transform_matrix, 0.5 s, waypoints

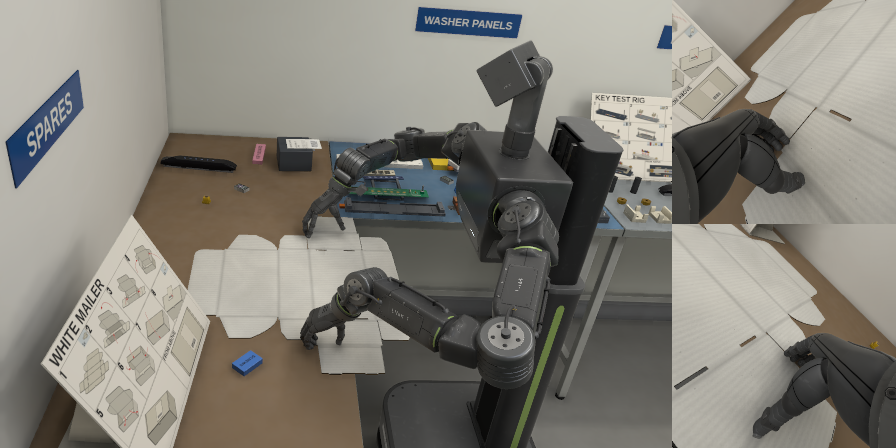R 442 -208 821, -14 9 -99, 96 25 -12, 81, tips 13 -11 103, 18 89 104, 3 90 105, -11 90 102, -24 88 86. L 460 232 816, -15 -8 -99, -96 26 12, 40, tips 13 -12 104, 18 -65 105, 3 -65 105, -11 -67 102, -23 -69 92. Base. Camera 574 1240 1709, -9 -85 -51, -99 6 8
right matrix: -0.232 0.962 -0.142 0.442 0.965 0.246 0.089 -0.208 0.120 -0.117 -0.986 0.821; gripper: 0.081; thumb: 0.013 -0.011 0.103; index: 0.018 0.089 0.104; middle: 0.003 0.090 0.105; ring: -0.011 0.090 0.102; little: -0.024 0.088 0.086
left matrix: -0.250 -0.956 -0.150 0.460 -0.961 0.264 -0.083 0.232 0.119 0.123 -0.985 0.816; gripper: 0.040; thumb: 0.013 -0.012 0.104; index: 0.018 -0.065 0.105; middle: 0.003 -0.065 0.105; ring: -0.011 -0.067 0.102; little: -0.023 -0.069 0.092
base: 0.000 0.000 0.000

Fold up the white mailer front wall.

right matrix: -0.237 0.959 -0.153 0.442 0.964 0.252 0.089 -0.204 0.124 -0.126 -0.984 0.853; thumb: 0.013 -0.010 0.103; middle: 0.004 0.091 0.105
left matrix: -0.242 -0.959 -0.151 0.460 -0.963 0.256 -0.085 0.235 0.120 0.125 -0.985 0.848; gripper: 0.041; index: 0.017 -0.066 0.105; middle: 0.003 -0.067 0.105
base: 0.000 0.000 0.001
